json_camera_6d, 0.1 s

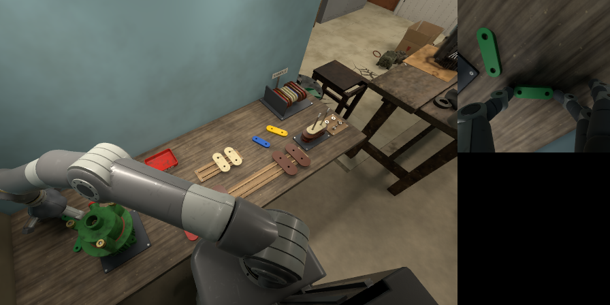R -621 251 837, 0 58 82, -99 -14 9, 77, tips 0 -52 176, 30 108 169, 0 48 178, -30 107 169. Base. Head -23 55. Camera 853, 0 -57 -82
{"arm": {"position": [-0.621, 0.251, 0.837], "rotation": [-0.166, 0.804, -0.571, -0.986, -0.138, 0.093], "gripper": 0.077, "thumb": [0.000, -0.052, 0.176], "index": [0.030, 0.108, 0.169], "middle": [0.000, 0.048, 0.178], "ring": [-0.030, 0.107, 0.169]}, "base": [0.000, 0.000, 0.000], "head": [-0.399, 0.958]}

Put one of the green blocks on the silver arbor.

{"arm": {"position": [-0.621, 0.251, 0.837], "rotation": [-0.166, 0.804, -0.571, -0.986, -0.138, 0.093], "gripper": 0.062, "thumb": [0.000, -0.042, 0.175], "index": [0.030, 0.100, 0.174], "middle": [0.000, 0.034, 0.177], "ring": [-0.030, 0.100, 0.174]}, "base": [0.000, 0.000, 0.000], "head": [-0.399, 0.958]}
